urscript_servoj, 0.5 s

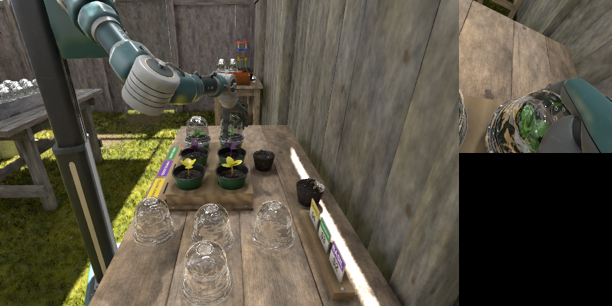R joints 31 53 -56 107 55 -46 1, 478 -130 126, -2 1 -100, 71 71 0, 93, tips 15 -8 124, 21 101 125, 4 100 125, -12 94 122, -28 95 107. Torso joints 852. Base. Camera 152 -1007 470, 31 85 -43, 94 -34 -1
servoj([0.5370, 0.9301, -0.9728, 1.8686, 0.9667, -0.8088, 0.0104])
rq_move(7)
set_thumb([0.015, -0.008, 0.124])
set_index([0.021, 0.101, 0.125])
set_middle([0.004, 0.100, 0.125])
set_ring([-0.012, 0.094, 0.122])
set_little([-0.028, 0.095, 0.107])
set_torso([0.852])
set_base([0.000, 0.000, 0.0000])

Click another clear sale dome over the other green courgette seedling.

servoj([0.5456, 0.9407, -0.9632, 1.8934, 0.9720, -0.8237, 0.0214])
rq_move(47)
set_thumb([0.015, -0.003, 0.125])
set_index([0.021, 0.098, 0.126])
set_middle([0.004, 0.098, 0.126])
set_torso([0.853])
set_base([0.000, 0.000, -0.0008])
